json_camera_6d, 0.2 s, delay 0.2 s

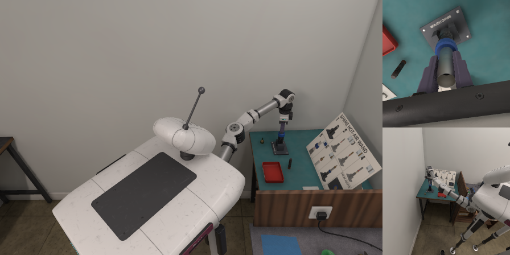R 544 5 1503, 11 78 62, 31 -62 73, 22. Base. Camera 1154, -11 -78 -62
{"arm": {"position": [0.544, 0.005, 1.503], "rotation": [-0.946, -0.109, 0.306, 0.306, -0.616, 0.726], "gripper": 0.022}, "base": [0.000, 0.000, 0.000]}

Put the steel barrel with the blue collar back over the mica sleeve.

{"arm": {"position": [0.544, 0.009, 1.506], "rotation": [-0.946, -0.108, 0.307, 0.306, -0.617, 0.725], "gripper": 0.000}, "base": [0.000, 0.000, 0.000]}
